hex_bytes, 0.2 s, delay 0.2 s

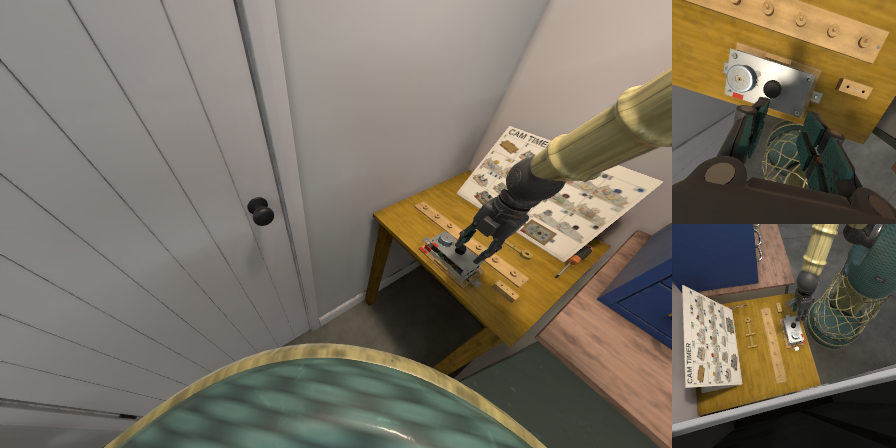R 373 478 377, -4 100 7, 52 8 -85, 48. Camera 1414, 0 72 70, 100 0 0

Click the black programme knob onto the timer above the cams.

76B8A27B87F87FB7FE331
